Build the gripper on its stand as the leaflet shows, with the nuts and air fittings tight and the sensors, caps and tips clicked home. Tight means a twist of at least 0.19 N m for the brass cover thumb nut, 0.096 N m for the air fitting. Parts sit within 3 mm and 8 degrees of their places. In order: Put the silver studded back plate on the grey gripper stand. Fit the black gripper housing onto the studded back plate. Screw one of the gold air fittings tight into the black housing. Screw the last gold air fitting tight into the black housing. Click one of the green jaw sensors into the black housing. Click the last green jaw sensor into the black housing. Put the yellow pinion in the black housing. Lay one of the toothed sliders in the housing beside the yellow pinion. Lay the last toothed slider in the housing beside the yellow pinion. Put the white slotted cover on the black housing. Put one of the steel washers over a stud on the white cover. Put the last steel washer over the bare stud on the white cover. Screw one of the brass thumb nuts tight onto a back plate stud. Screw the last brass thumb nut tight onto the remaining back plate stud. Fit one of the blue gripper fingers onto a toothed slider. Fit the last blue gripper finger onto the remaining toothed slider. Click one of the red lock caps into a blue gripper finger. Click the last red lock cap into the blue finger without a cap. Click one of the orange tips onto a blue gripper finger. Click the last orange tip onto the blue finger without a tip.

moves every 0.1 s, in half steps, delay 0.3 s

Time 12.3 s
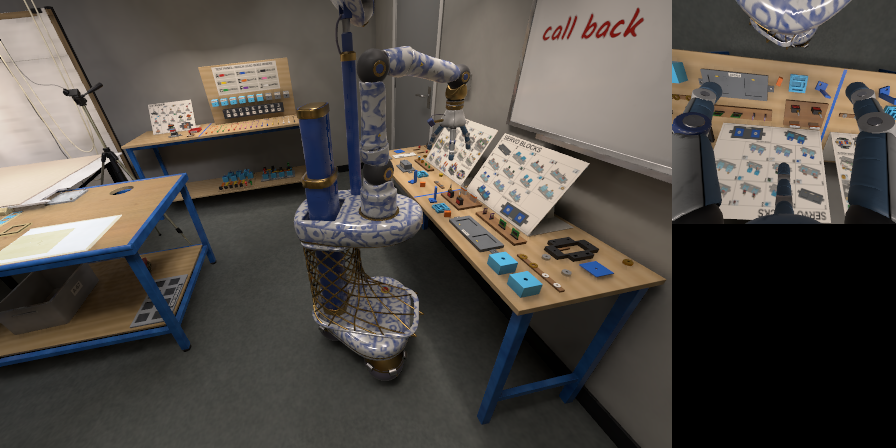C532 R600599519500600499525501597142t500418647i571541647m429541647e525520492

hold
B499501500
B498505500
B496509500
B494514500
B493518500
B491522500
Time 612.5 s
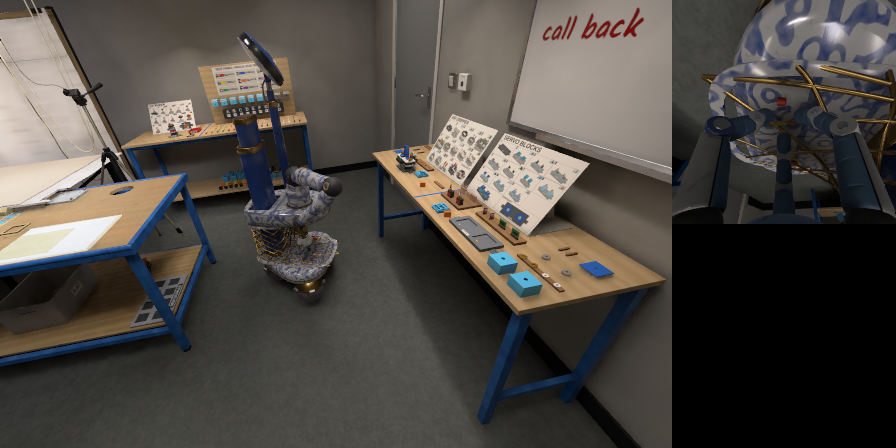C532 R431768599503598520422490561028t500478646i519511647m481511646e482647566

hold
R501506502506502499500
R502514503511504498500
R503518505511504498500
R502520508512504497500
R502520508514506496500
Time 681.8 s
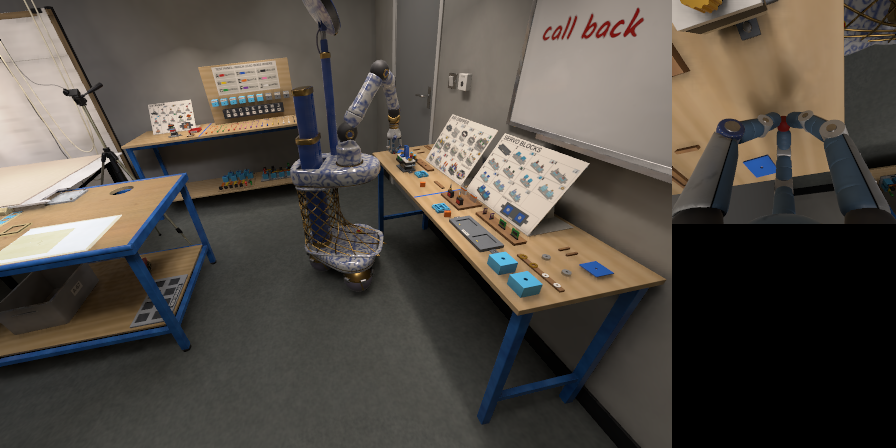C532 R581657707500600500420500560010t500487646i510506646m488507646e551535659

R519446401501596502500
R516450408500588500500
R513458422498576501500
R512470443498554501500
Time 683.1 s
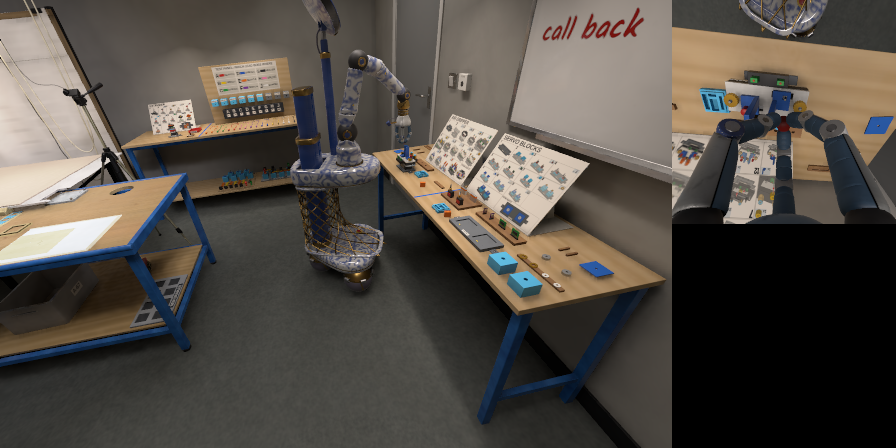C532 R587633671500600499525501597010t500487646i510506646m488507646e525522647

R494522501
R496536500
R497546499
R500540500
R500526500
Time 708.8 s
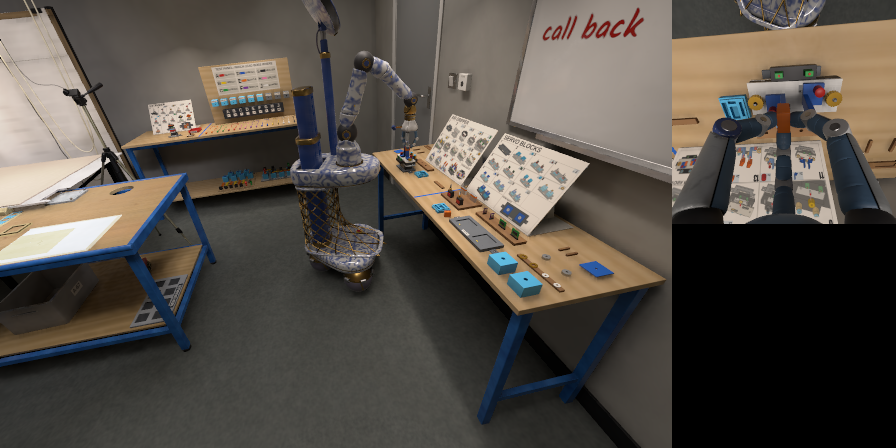C532 R593638660499600500541501591012t500485645i512507645m489506645e531524644

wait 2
R501504497t500507497i491494495m507496496
R501502497t500501500i499500500m501500500
R501502497t500499500i501500500m499500500
Rt500498500i501500500m499500500
Rm498501500
hold
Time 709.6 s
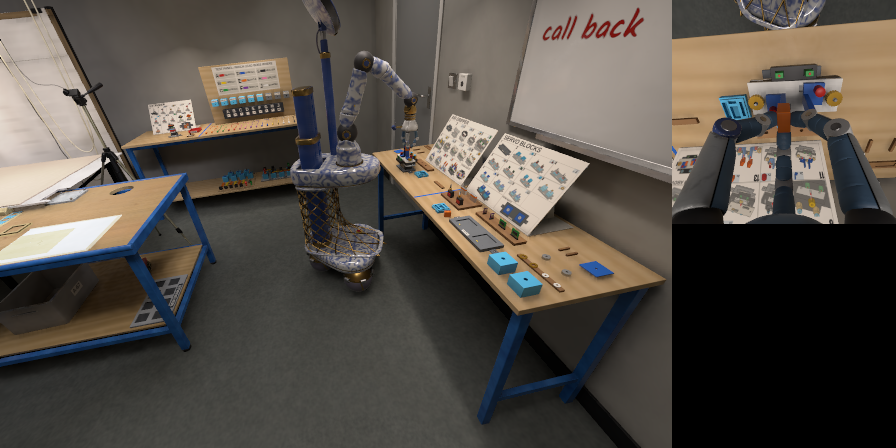C532 R593638660499600500541501591014t500484646i513508646m488507645e531524644

Rt500499500
R500496500
R499480498i500500499
R501464490t500498500i502501500m499501500
R505466455500502500500t500493500i507504500m492504500
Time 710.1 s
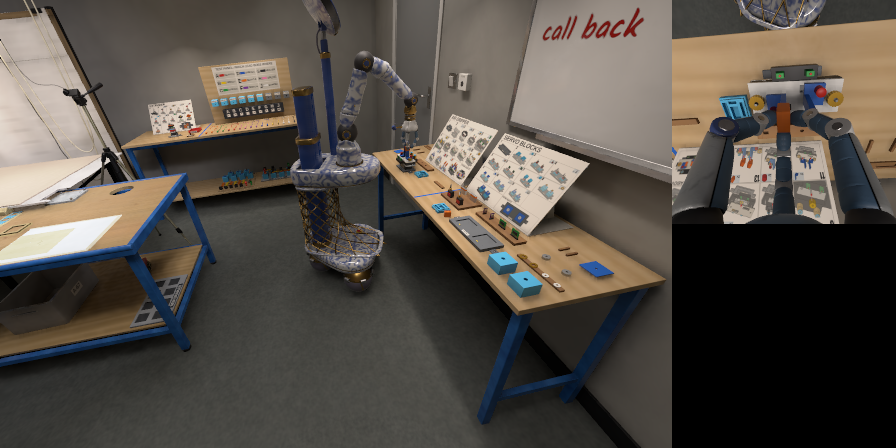C532 R593638660499600500541501591017t500482646i514508646m487507645e531524644

R510480417500504500500i507505501m492505501
R515498390500504500500i506504501m493504501
R517512375500504500500
R517520370500506500500
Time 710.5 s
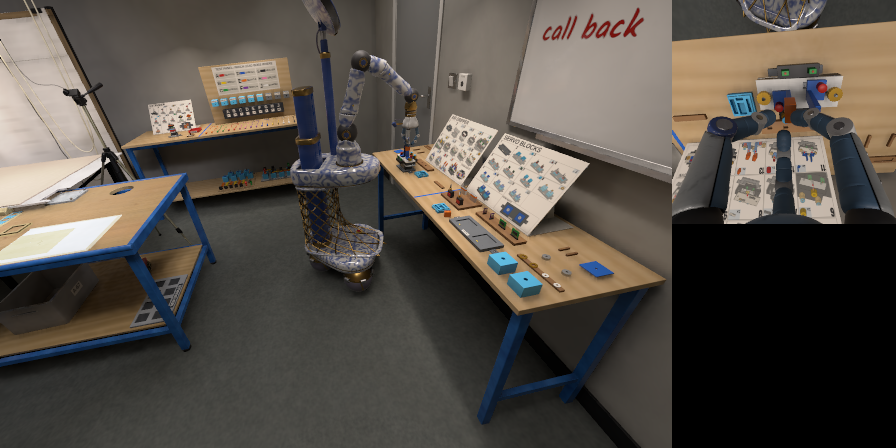C532 R593632655499600500542501591023t500479646i516509646m485509645e527523644

R516522368m499501500
R517520370497504499500
R517520370497506499500t500499501
R517522370499506498500
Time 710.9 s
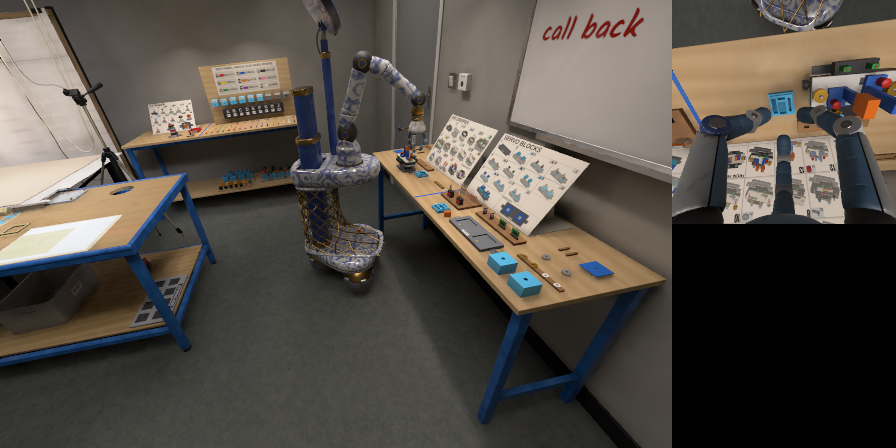C532 R596634629499600501545500589035t500475646i522513647m478512646e530524637

R517522367499504498500
R517520367496504498500
R517520370496506498500
R517522370
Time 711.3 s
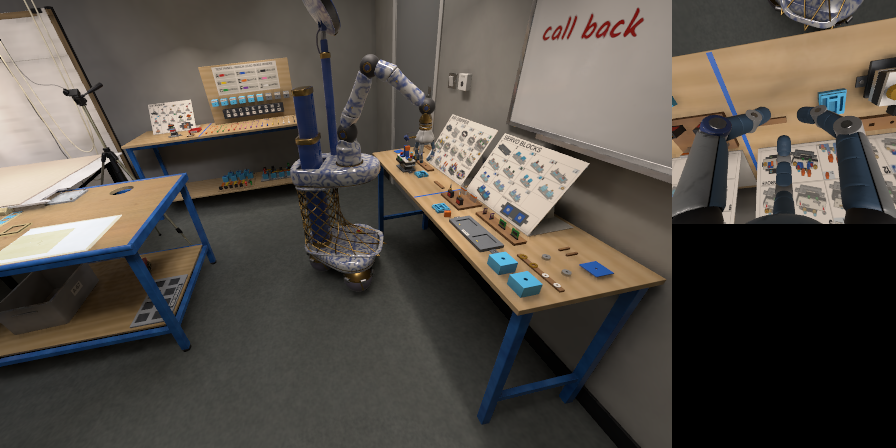C532 R599638601499600501548499588036t500474647i522513647m478513646e538529627

R518522369499504498500
R518520369499506498500
R517522370
R517522370496504498500
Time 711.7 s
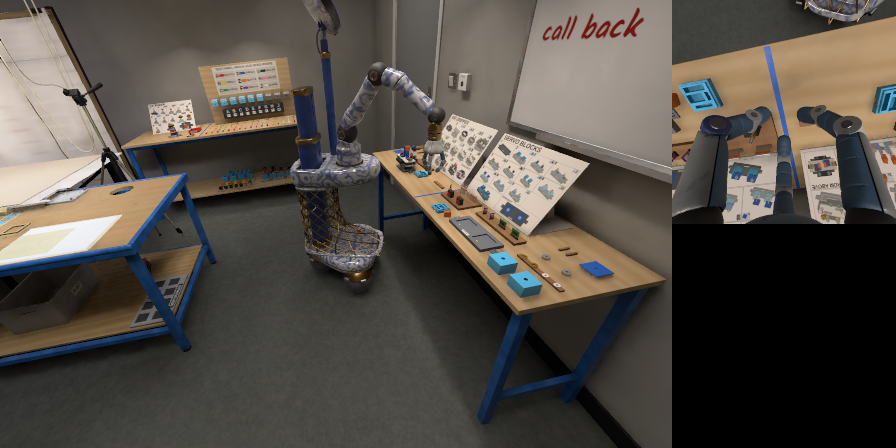C532 R602643572499600501551500586036t500474647i522513647m477513646e545537612

R517522370496506498500
R518524376499506498500
R516530389499504498500
R511534425
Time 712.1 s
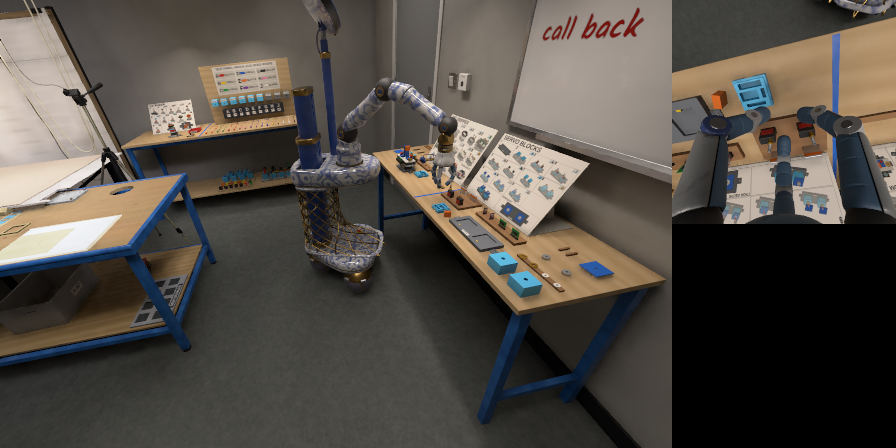C532 R604648543499600501554500584036t500474647i522513647m477513646e551553596

R506534461496502498500
R504520483
R504506495499502498500
R503500501
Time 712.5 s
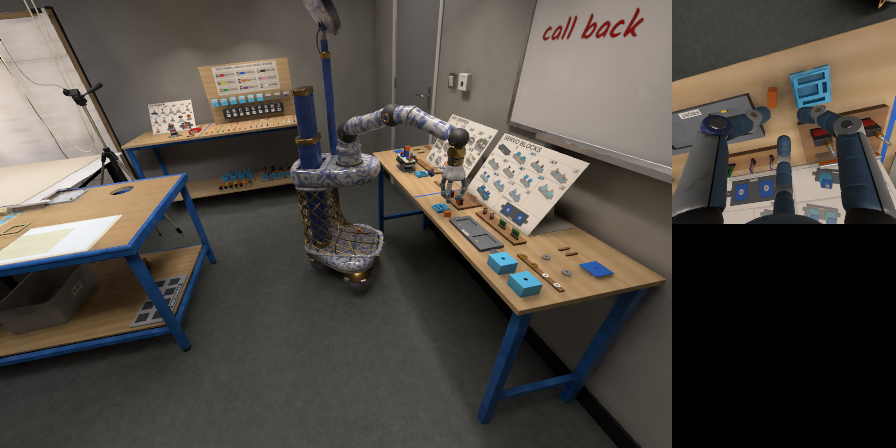C532 R607654520499600501556499583036t500474647i522513647m477513646e556577582

hold
hold
hold
hold
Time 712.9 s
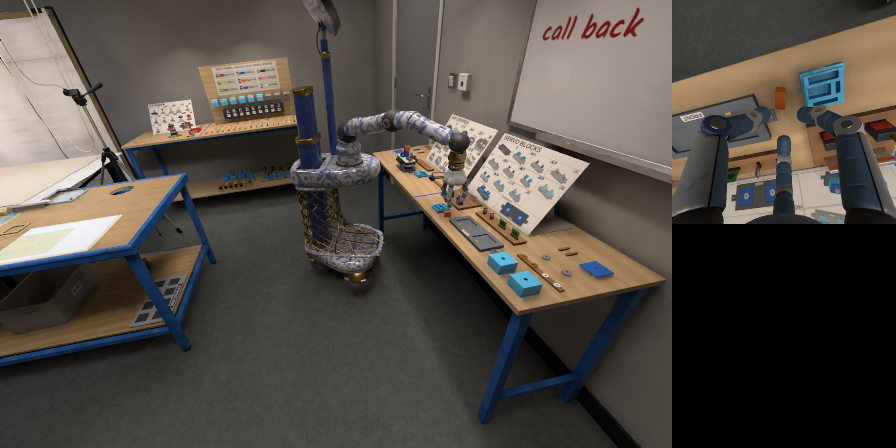C532 R607657518500600500557500582036t500474647i522513647m477513646e556581581

R493510497500504500500
R490524495500508500500
R490536495500510500500
R491540496500510500500t500504500i497498500m502499500
R493532497t500506500i496497500m504498500
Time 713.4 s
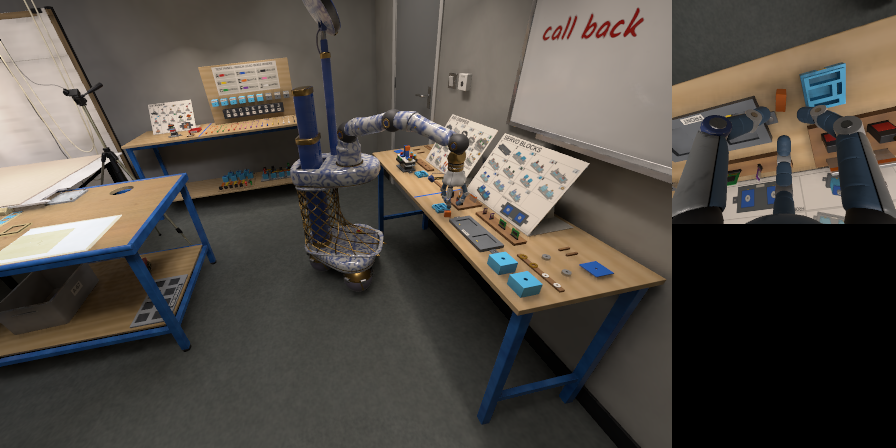C532 R606658518500600500559500581036t500474647i522513647m477513646e556581581

R496520498t500506500i495497500
R499510498t500506500i495497500m504498500
Rt500506500i495497500m504498500
Rt500506500i495497500m504498501
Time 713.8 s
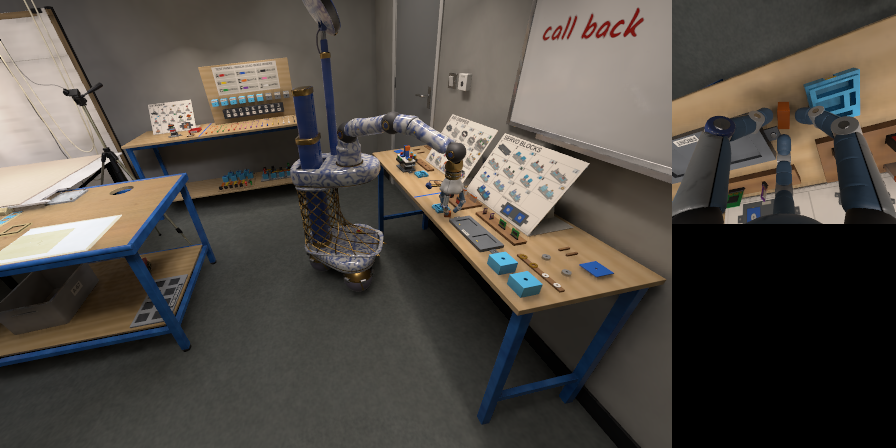C532 R605666517500600500563500578030t500478647i520511647m480512646e556583580

Rt500506499i495497499m504498500
Rt500501500i499500500m504497500
Rt500502499i498498499m502499499
Rt500506497i493495496m506496497
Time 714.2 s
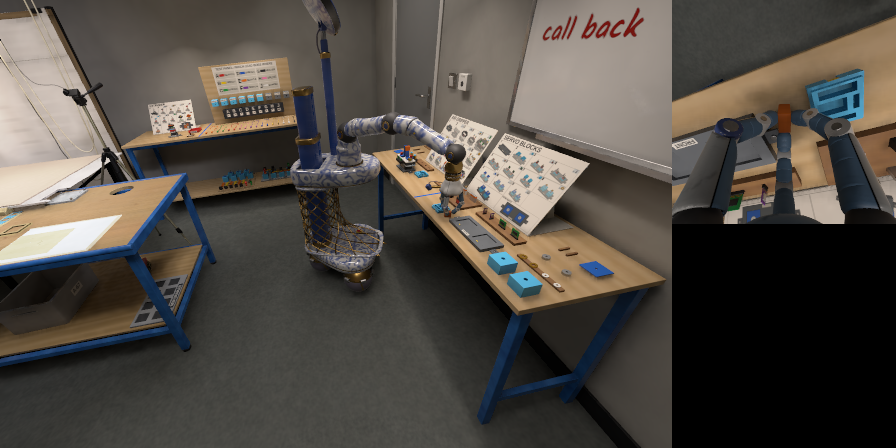C532 R605667517500600500563500578019t500484647i515509647m484510647e556583579

Rt500511495i487492493m511494494
Rt500510496i489493494m510494495
Rt500509496
hold
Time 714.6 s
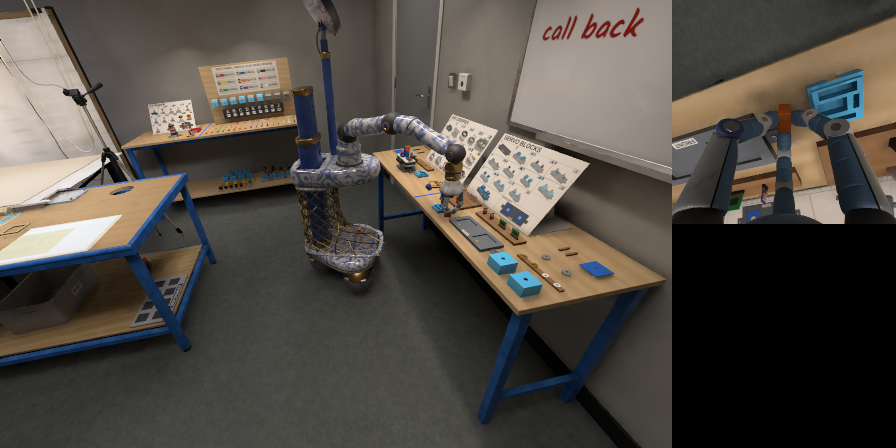C532 R605667517500600500563500578016t500485647i514508647m486509647e556583579

Ri490492495
R500496500
R499478503
R499458506
R498438520
